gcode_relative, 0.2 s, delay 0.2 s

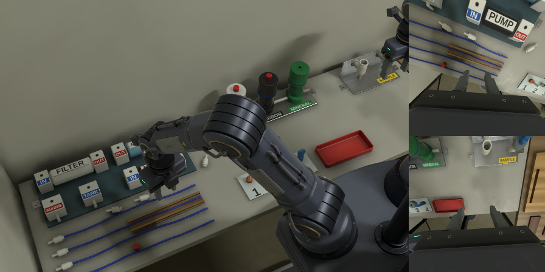R 371 -271 224, 0 0 -100, 0 -100 0, 60. L 328 455 129, 0 -1 -100, 27 -96 1, 36. Base. Camera -337 638 1281, 55 -24 -80, -41 -91 0

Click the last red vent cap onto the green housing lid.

T2 G91 G1 X-21.0 Y40.7 Z-14.3 A-0.3 B0.1 C1.7 S35.6
